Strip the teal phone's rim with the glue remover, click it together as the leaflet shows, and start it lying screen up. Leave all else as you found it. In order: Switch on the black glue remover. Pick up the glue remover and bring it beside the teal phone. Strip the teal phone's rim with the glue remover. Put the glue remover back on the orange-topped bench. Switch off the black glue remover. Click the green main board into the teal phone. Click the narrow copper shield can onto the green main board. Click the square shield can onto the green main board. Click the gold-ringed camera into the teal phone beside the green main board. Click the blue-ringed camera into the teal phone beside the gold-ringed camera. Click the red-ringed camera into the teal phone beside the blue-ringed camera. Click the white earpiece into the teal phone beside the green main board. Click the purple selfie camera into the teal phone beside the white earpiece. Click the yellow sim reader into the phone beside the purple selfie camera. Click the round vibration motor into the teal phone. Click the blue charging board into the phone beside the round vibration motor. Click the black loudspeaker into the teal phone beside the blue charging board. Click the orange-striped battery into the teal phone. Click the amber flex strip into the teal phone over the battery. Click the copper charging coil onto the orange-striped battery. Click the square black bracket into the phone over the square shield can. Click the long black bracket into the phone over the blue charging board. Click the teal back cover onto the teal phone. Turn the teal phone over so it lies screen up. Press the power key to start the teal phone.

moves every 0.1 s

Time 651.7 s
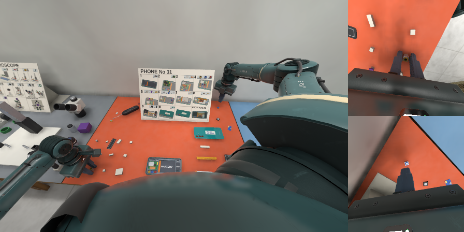C547 R576624399500600500574500432000e589544329 L406638295500600500495500400019e389582222 E466547

R500500500
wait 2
L500498500
L500494500
L500491501
L500492500
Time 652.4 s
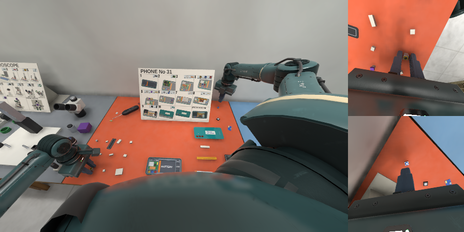C547 R576624399500600500574500432000e589544329 L407636295500600500495500400019e389582222 E466547

L500495500
hold
hold
hold
L500500500500500500497
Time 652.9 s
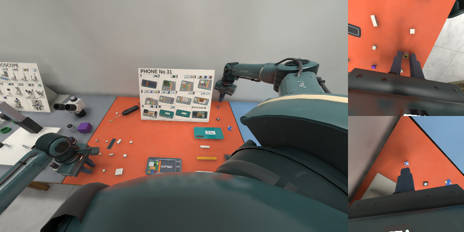C547 R576624399500600500574500432000e589544329 L407635295501600500495500400019e389581222 E466547

hold
hold
L500500500500500500497
hold
